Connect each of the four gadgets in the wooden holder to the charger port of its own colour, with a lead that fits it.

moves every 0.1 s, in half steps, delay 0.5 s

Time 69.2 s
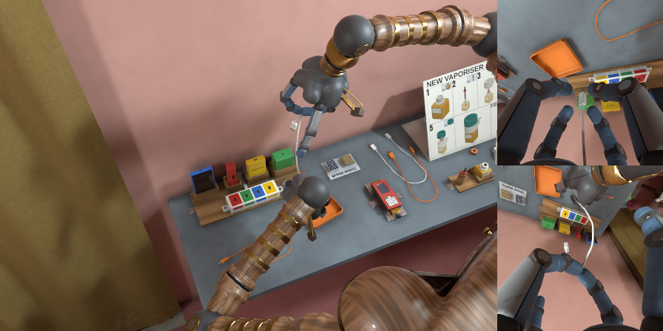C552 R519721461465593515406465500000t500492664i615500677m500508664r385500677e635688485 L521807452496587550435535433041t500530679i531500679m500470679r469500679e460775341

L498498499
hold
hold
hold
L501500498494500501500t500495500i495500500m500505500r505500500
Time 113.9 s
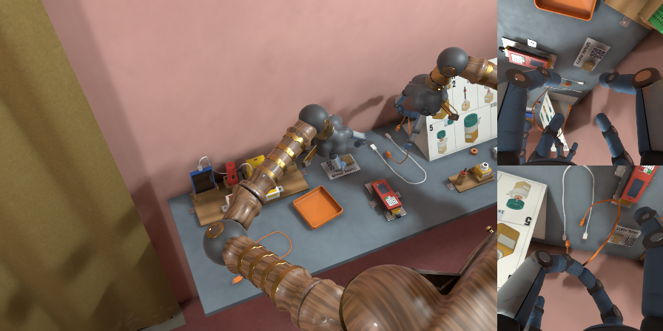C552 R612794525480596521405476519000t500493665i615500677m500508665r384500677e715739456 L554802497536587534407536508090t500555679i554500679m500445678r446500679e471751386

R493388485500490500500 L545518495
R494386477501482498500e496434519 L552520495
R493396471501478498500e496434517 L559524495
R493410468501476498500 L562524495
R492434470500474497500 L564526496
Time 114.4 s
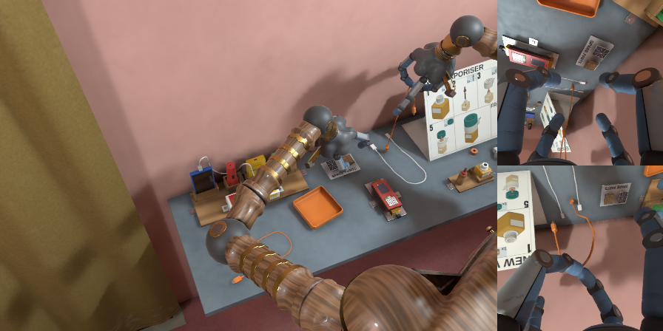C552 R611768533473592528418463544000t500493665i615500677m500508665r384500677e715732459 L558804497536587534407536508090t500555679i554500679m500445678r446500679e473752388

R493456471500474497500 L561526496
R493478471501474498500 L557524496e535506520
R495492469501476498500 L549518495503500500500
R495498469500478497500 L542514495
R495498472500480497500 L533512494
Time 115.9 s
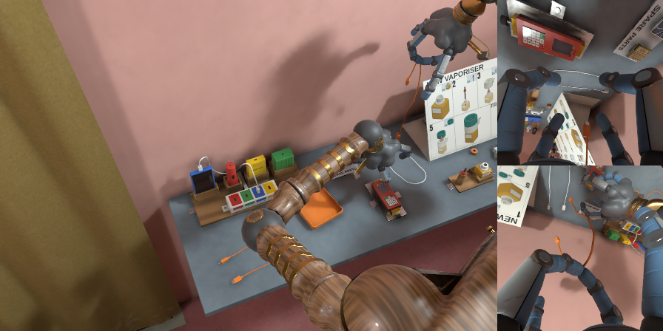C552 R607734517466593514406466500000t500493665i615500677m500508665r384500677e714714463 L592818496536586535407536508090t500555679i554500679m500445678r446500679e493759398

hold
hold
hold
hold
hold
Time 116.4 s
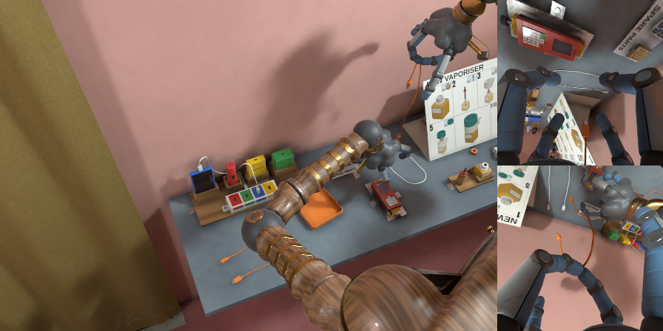C552 R607733516466593514406466501000t500493665i615500677m500508665r384500677e714714463 L592818496536586535407536508090t500555679i554500679m500445678r446500679e493759398

hold
hold
hold
hold
hold
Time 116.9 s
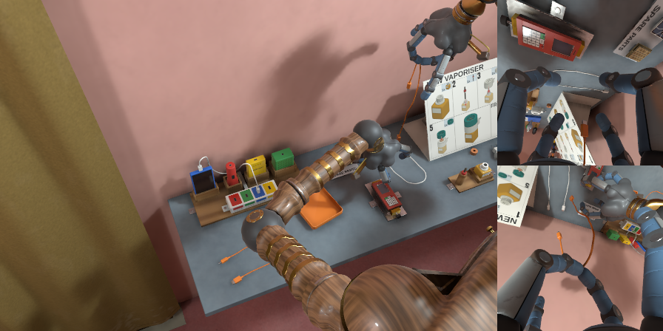C552 R607733516466593514406466501000t500493665i615500677m500508665r384500677e714714463 L592818496536586535407536508090t500555679i554500679m500445678r446500679e493759398

L511490508t500494500i495500500m500505500r505500500
L521482522t500489500i489500500m500510500r511500500
L527476531t500488500i488500500m500511500r512500500
L531472536t500488500i488500500m500511500r512500500
L533470537t500488500i488500500m500511500r512500500
L532470534t500493500i488500500m500511500r511500500e543466537
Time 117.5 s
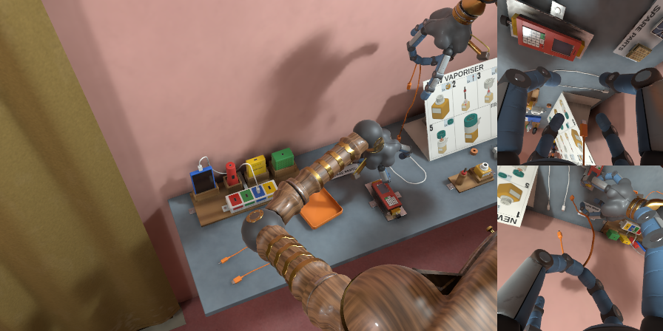C552 R607733516466593514406466501000t500493665i615500677m500508665r384500677e714714463 L592818496536586535407536508090t500555679i554500679m500445678r446500679e493759398

L527476528t500495500i495500500m500506500r505500500
L518482520502500501500t500497500i496500500m500505500r504500500
L509488508t500498499i496500499m500503499r504500499
Lt500491496i486500494m500512495r514500494
Lt500499499i498500499m500501499r502500499
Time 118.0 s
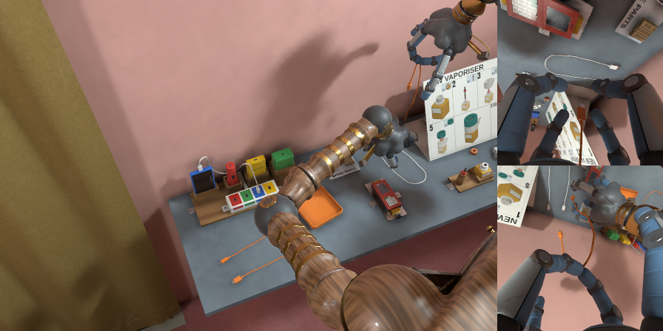C552 R607734516466593514406466501000t500493665i615500677m500508665r384500677e714714463 L600813506536587534407536508057t500537679i539500679m500460679r461500679e502754406

Lt500495498i494500497m500507497r507500497
Lt500502502i504500503m500497503r496500503
Lt500500502i501500503m500499503r500500503
L499500494t500499502i501500503m500499503
L500500493498500499500t500497501i497500501m500504501r504500501
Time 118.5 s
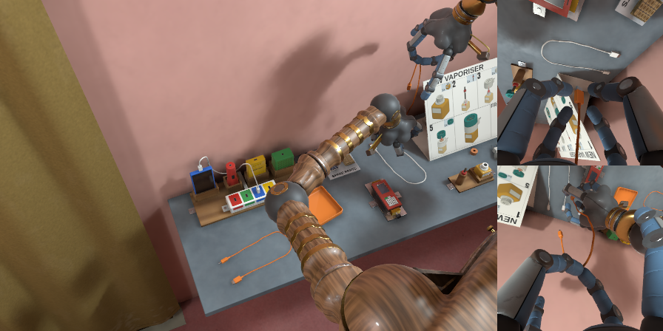C552 R607733516466593514406466501000t500493665i615500677m500508665r384500677e714714463 L605809511536587534407535509039t500529677i527500677m500470677r472500677e507749410

L499500492t500495500i495500500m500505500r506500500
Lt500495500i494500500m500506500r506500500
Lt500495500i494500500m500506500r506500500
Lt500495500i494500500m500506500r506500500
Lt500495500i494500499m500506499r506500499
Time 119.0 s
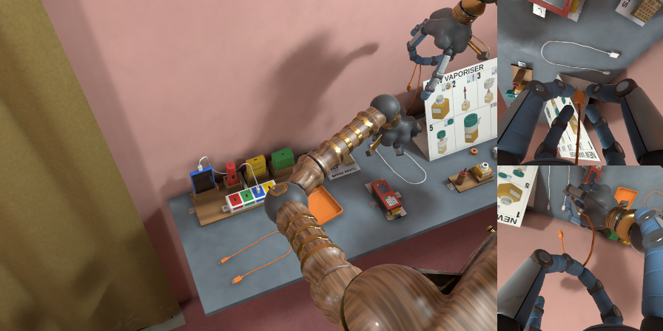C552 R607733516466593514406466501000t500493665i615500677m500508665r384500677e714714463 L605809511536587534407535509035t500527679i526500679m500472679r474500679e507749410

Lt500495500i494500499m500506499r507500499
Lt500495500i499500499m500506500r502500499
Lt500495500i499500499m500505500r501500499
Lt500495500m500501500
hold
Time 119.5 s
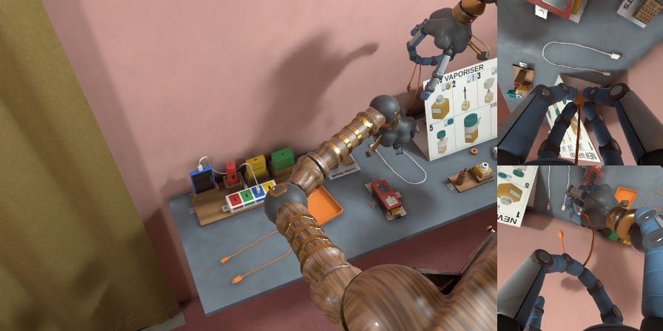C552 R607733516466593514406466501000t500493665i615500677m500508665r384500677e714714463 L604809510536587534407536508019t500519679i519500680m500480679r483500680e507750410

Lt500494496i488500494m500512494r512500494
Lt500486490i476500486m500525485r524500485
Lt500480485i468500478m500533477r533500477
Lm500531478r531499478
Lr530499479
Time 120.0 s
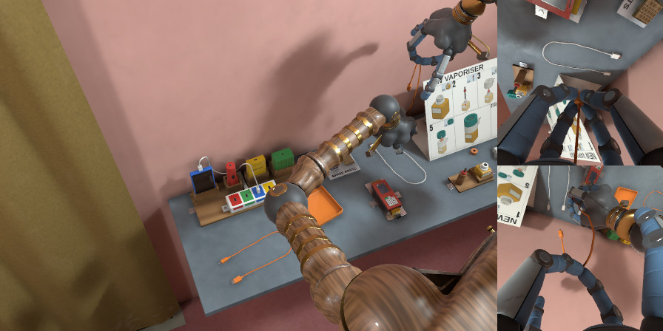C552 R607733516466593514406466501000t500493665i615500677m500508665r384500677e714714463 L604809510536587534407536508007t500512680i518500680m500485680r484500680e507750410

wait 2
R509502494503500500500 L487482498
R519508494e516506487 L472464498
R528510491504500501500 L458444498
R534512490507500500500 L445430498
R544518489507500500500 L437410500e458458498
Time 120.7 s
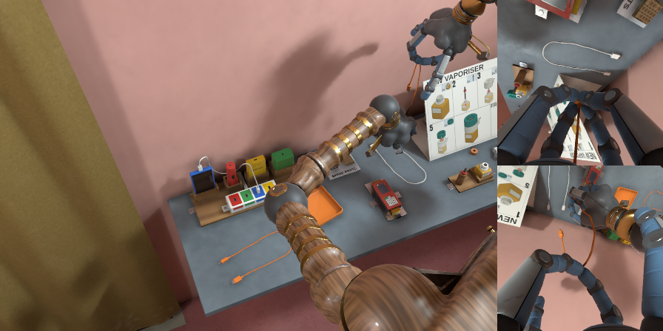C552 R607733516466593514406466501000t500493665i615500677m500508665r384500677e714714463 L604809510536587534407536508003t500510678i516500678m500488678r486500678e507750410

R552524488507502500500 L435398499e457448499
R559532485510502500500 L441388498500502500500e463446501
R563540483512502501500 L452382496e471444504
R556550483513502502500 L466376493500500500500e480434511
R539560483514502500500 L479372492
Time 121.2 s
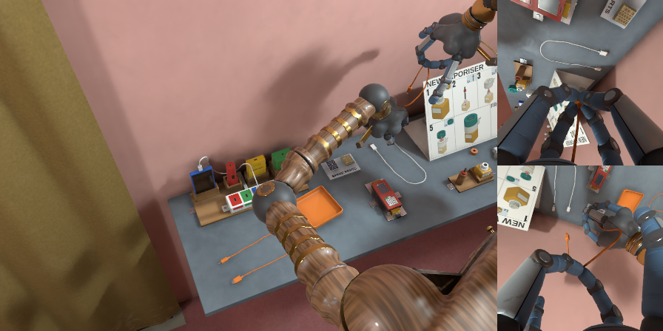C552 R614737515466592519406466499000t500493665i615500677m500508665r384500677e719716458 L594796510536587534407536508003t500510678i516500678m500488678r487500678e500746409

R504564483513502499500 L497372491
R470562487510502500500 L512374489e517426524
R445550491507500500500 L525376488e524424524
R436538494 L536380486e537424528
R437528495501500498500 L552386485e545430526
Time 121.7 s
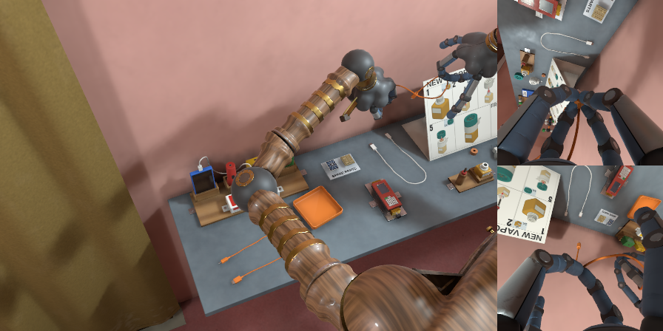C552 R630749512465589529406465497000t500493665i615500677m500508665r384500677e732729442 L581764510536586535407536509003t500510678i516500678m500488678r487500678e489731409

R446520497 L560392483
R456514496 L559408482
R465510495 L549426485
R472506495502500501500 L535446488e532460510
R478504497t500507494 L521464490e523472506
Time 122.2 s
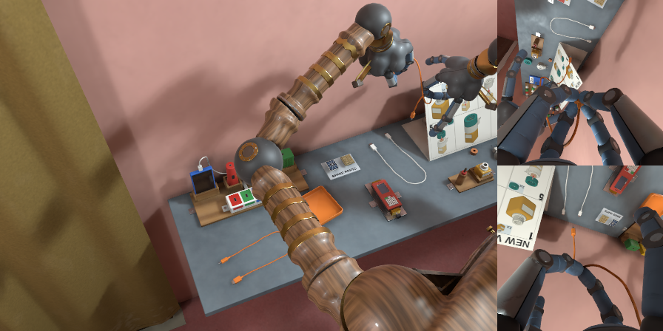C552 R619763511466587535406465495000t500493665i615500677m500508665r384500677e729742439 L587730508536587535407536509003t500510678i516500678m500488678r487500678e492711414

Rt500501495i508500496m500496494r492500496 L509480494
R495498497t500490498i519500489m500508497r483500491
Rt500484499i523500486m500516499r477500486
Rt500485500m500518501r483500489
Ri513500490m500511501r487500490
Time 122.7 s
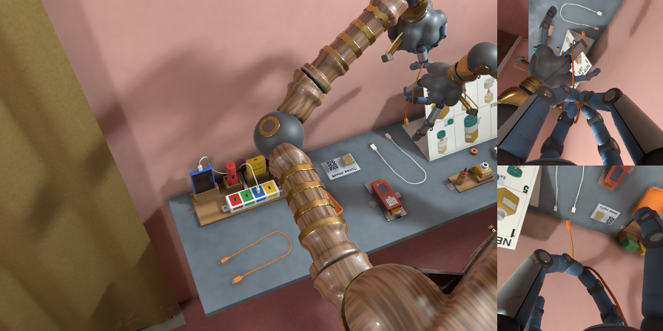C552 R609767511466587536406465495000t500493665i615500677m500508665r384500677e722743446 L601710505536587534407535509003t500510678i516500678m500488678r487500678e503696419

Rt500497500i508500493r491500493
L498498496
Rr498500498
hold
R502498494e503494500
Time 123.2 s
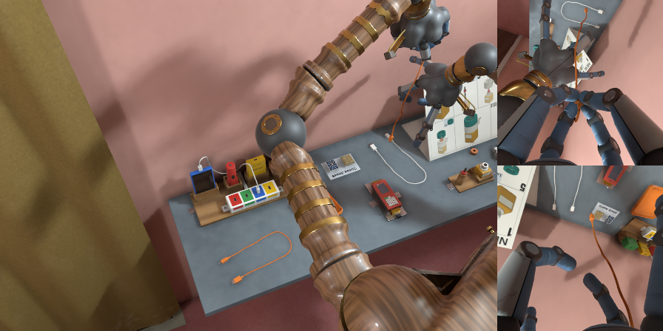C552 R608767511466587536406465495027t500477663i639500663m500523662r361500663e721744447 L601709505536587534407536509003t500510678i516500678m500488678r487500678e505694419

R513502482
R527508468
R542526454
R550548445
R544576450e529554416
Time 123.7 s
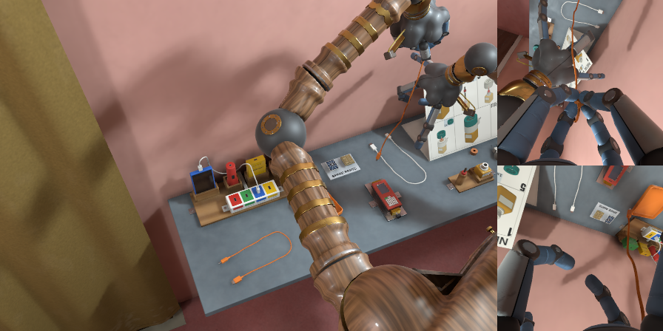C552 R608767511466587536406465495030t500475663i645500657m500525663r355500658e721744447 L601709505537586534407536509003t500510678i516500678m500488678r487500678e505694419

R533596462e518558418
R521608473e508560422
R516610480e503554429
R515602481
R514586483
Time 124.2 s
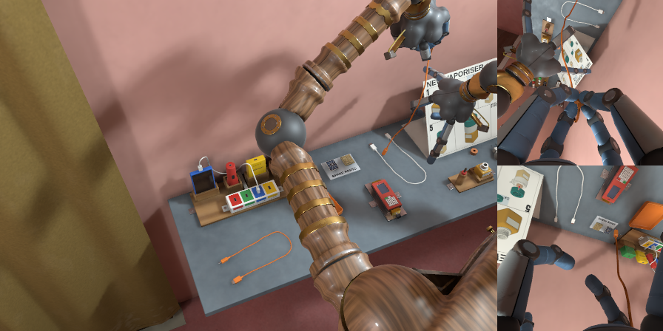C552 R618776501465586536407465495030t500475663i646500657m500525663r354500657e728750434 L601709505537586534407536509003t500510678i516500678m500488678r487500678e505694419

R510562485e510502475
R508540489e520474499
R505520493e514476507
hold
hold
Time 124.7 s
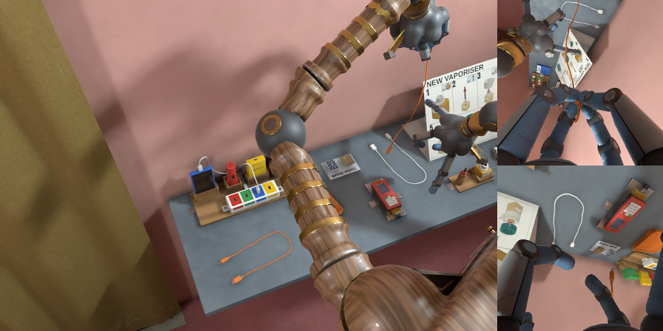C552 R623805495465587536407465495030t500475663i646500657m500525663r354500657e731766412 L601709505537586534407536509003t500510678i516500678m500488678r487500678e504694419

hold
hold
hold
hold
hold
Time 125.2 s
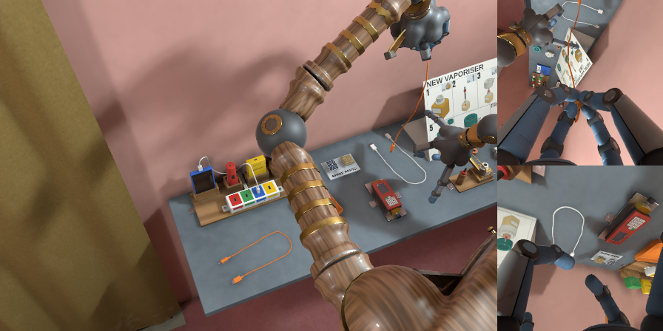C552 R625814493465587536407465495030t500475663i646500657m500525663r354500657e734764408 L601709505536587534407536509003t500510678i516500678m500488678r487500678e505694419

Rt500494505i498500503m500505505r503500503
Rt500474515i488500510m500527516r512500510
Rt500448519i475500517m500558520r525500517
Rt500433510i469500517m500572510r530500517
Rt500448501i476500512r524500512
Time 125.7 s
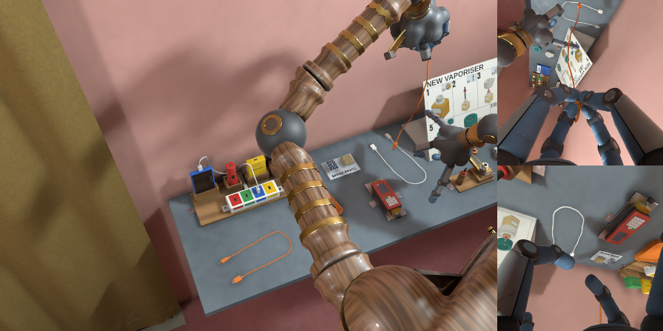C552 R625813493466587536406465495030t500475663i646500657m500525663r354500657e734764409 L601709505536586534407536509003t500510678i516500678m500488678r487500678e505694419

Rt500468496m500530495
Rt500487497r505500502
hold
hold
hold
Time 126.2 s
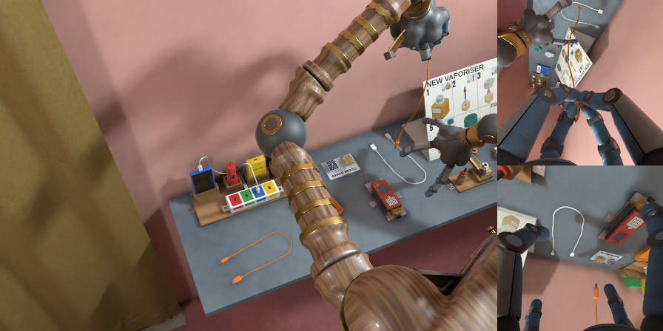C552 R625813493466587536406465495175t500403682i614500677m500598682r385500677e734764409 L601709505536586534407536509003t500510678i516500678m500488678r487500678e505694419

hold
hold
hold
hold
hold
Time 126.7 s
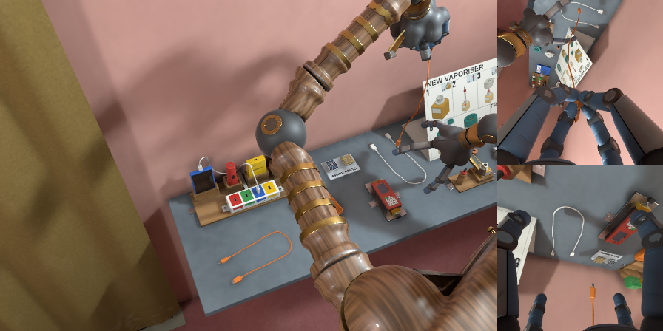C552 R625813493466587536406465495196t500390679i610500679m500609679r390500679e734764409 L601709505536586534407536509003t500510678i516500678m500488678r487500678e505694419

hold
hold
hold
hold
hold
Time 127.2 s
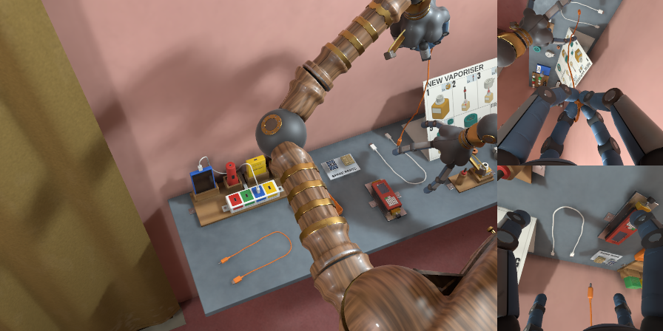C552 R625813493466587536406465495196t500390679i610500679m500609679r390500679e734764409 L601709505536586534407536509003t500510678i516500678m500488678r487500678e505694419

hold
hold
hold
hold
hold
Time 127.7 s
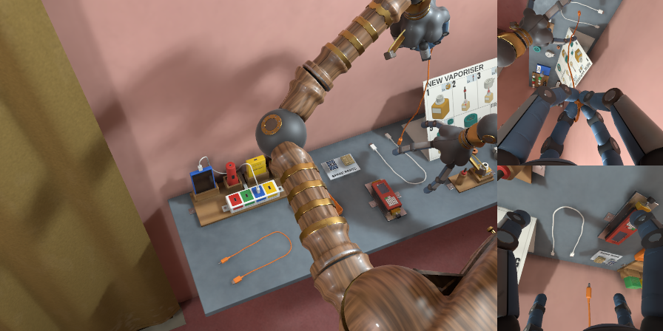C552 R625813493466587536406465495196t500390679i610500679m500609679r390500679e734764409 L601709505536586534407536509003t500510678i516500678m500488678r487500678e505694419

hold
hold
hold
R497496498t500502500i498500500m500499500r502500500e501490513
R494496501t500508500i493500500m500493500r507500500e504478522
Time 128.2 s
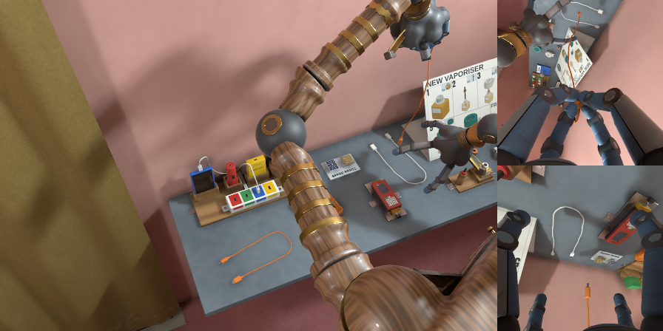C552 R625813493466587536406465495196t500390679i610500679m500609679r390500679e734764409 L601709505536586534407536509003t500510678i516500678m500488678r487500678e505694419

R491496503t500512500i489500500m500489500r511500500e505474528
R489494505t500510500i489500499m500490499r511500499e504476529
R489492505t500508500i490500499m500490499r511500499e497488525
R487492505t500505500i489500500m500490500r511500500e492496521
R485492507t500505500i488500500m500489500r512500500
R485492507t500506500i488500500m500489500r513500500
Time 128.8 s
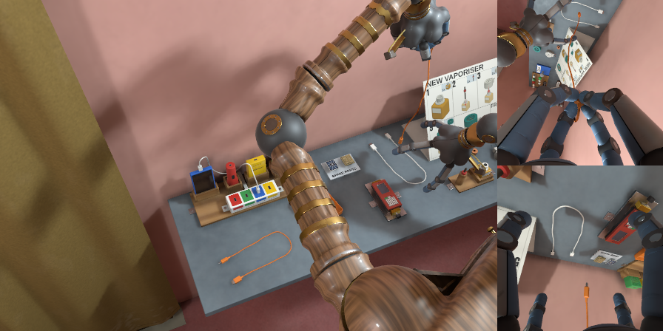C552 R624813494466587536406465495193t500394679i606500679m500607680r394500679e735761411 L601709505536586534407536509003t500510678i516500678m500488678r487500678e505694419

R485492507t500507500i488500500m500489500r512500500
R485492507t500508500i488500500m500489500r512500500
R485492507t500508500i488500500m500488500r512500500
R485492507t500509500i488500500m500488500r512500500
R485492507t500509500i488500500m500488500r512500500
